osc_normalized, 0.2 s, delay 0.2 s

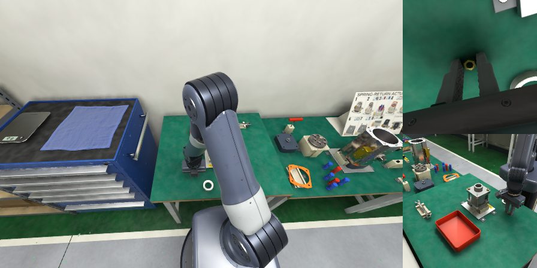R 358 168 12, 0 1 -100, 0 -100 -1, 19. Base. Head -3 50. Camera 18 150 753, 64 -3 -77, -5 -100 0

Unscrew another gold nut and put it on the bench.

[0.004, -0.007, 0.160, -0.002, 0.001, -0.136, 0.65, 0.000, 0.000, 0.000, 0.000, 0.000]
